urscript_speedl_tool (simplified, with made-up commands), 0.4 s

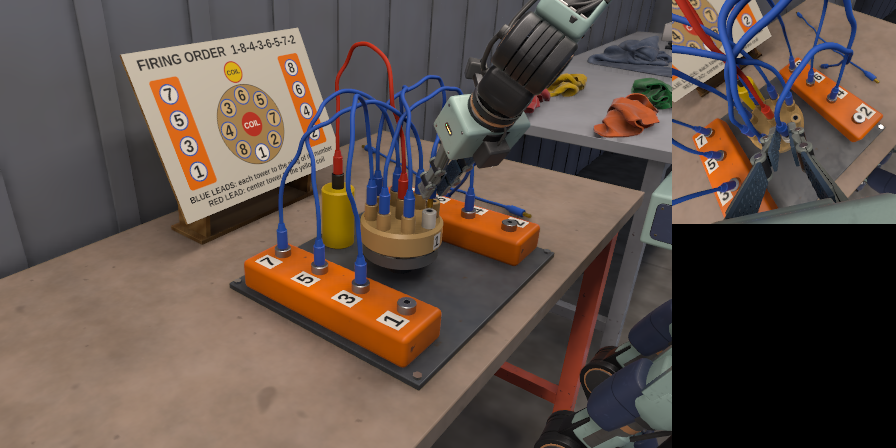R 150 328 786, -22 78 58, 93 -1 37, 16. Base. Camera 1311, 0 45 89, 100 0 0

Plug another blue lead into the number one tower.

speedl(in_tool([-0.011, 0.003, 0.015, 0.06, 0.00, 0.01]), a=5)
rq_move(255)
set_base([0.000, 0.000, 0.000])
